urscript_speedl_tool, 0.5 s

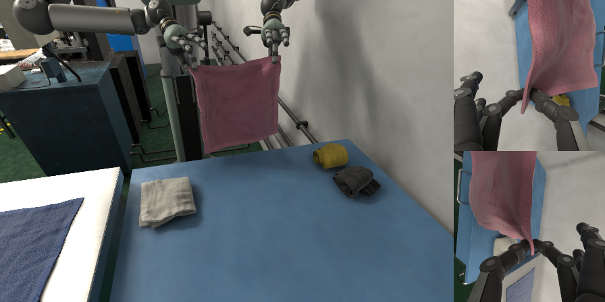R -105 231 691, 46 53 -71, 28 -84 -46, 0, tips 0 -7 145, 23 78 145, 0 10 148, -23 78 145. L 142 231 739, -4 53 -84, 3 85 53, 0, tips 0 8 145, 23 -78 145, 0 -9 147, -23 -78 145. Base. Camera 1378, -1 62 78, 100 2 0

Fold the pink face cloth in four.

speedl(in_tool([-0.001, -0.061, 0.040, 0.04, -0.02, 0.00]), a=5) # right
rq_move(255) # right
set_thumb([0.000, 0.000, 0.000]) # right
set_index([0.000, 0.000, 0.000]) # right
set_middle([0.000, 0.000, 0.000]) # right
set_ring([0.000, 0.000, 0.000]) # right
speedl(in_tool([0.000, 0.061, 0.040, -0.06, 0.00, 0.00]), a=5) # left
rq_move(255) # left
set_thumb([0.000, 0.000, 0.000]) # left
set_index([0.000, 0.000, 0.000]) # left
set_middle([0.000, 0.000, 0.000]) # left
set_ring([0.000, 0.000, 0.000]) # left
set_base([0.000, 0.000, 0.000])
